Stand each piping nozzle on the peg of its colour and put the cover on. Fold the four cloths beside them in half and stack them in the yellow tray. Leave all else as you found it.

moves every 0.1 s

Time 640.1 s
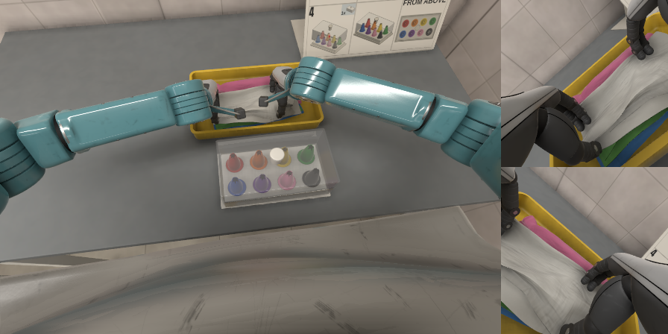C566 R513627357493600505488495599067t515504624i521588625m504585625e585574297 L472627347505600507512506401030t516474624i521429625m504430625e408569284 E491566

Rt500512501i500494501m500497500
Rt501519500i500489501m500495500
Rt501521498i500487499m500494499
Rt501516498i500489499m500493499
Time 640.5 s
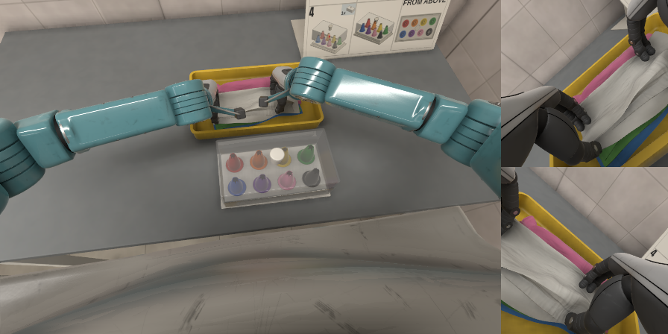C566 R513627357493600505488494599041t516522624i521576625m504581624e585574297 L472627347505600507512506401030t516474624i521429625m504430625e408569284 E491566

Rt500510498i500492498m500492499
Rt500503500i500496500m500493500
Rt499499501i500499500
Rt499497501m500497501
Rm500497501
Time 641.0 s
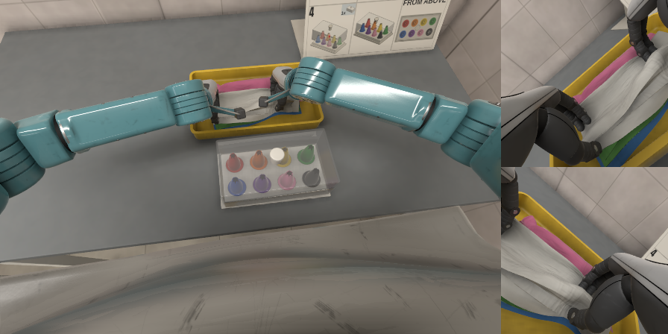C566 R513627357493600505488494599032t516525624i521572625m504573625e585574297 L472627347505600507512506401030t516474624i521429625m504430625e408569284 E491566

hold
hold
R500497500t500499501 L500498499
R501491500499500500500t500498501 L500492499
R501484501 L500485501499500500500
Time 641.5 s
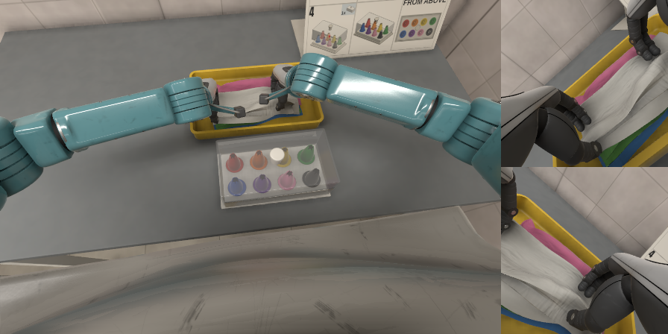C566 R513626357493600504488495599033t515524624i521572625m504571625e585574297 L472626346505600506512506401030t516475624i521429625m504430625e408568284 E491566

R501480502499500499500t500496500i500502501m500503500 L500480503498501500500
R503480504t500491500i500508501m500508500 L500479505498500501500t500504500i500498501m500498500
R505480507499500498500t500486500i500512501m500513500 L500480508498500502500t500508500i500494501m500494500
R507481509499500498500i500510500 L500481510498500502500
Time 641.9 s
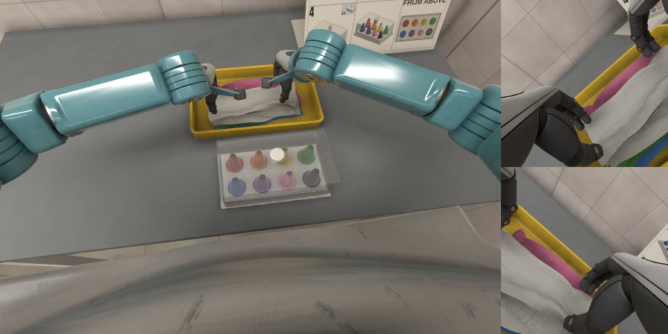C566 R515616359495600503488497599053t515513625i521581626m504581625e586570300 L472616349504600503511503401038t515480624i521426626m504427625e408564287 E491566

R507482509498500498500 L499482511498500502500i500497500
R508482509498500498500 L498482512498500502500e504485509
R508482509499500498500 L499482512
R507484508499500498500 L499484511498500501500
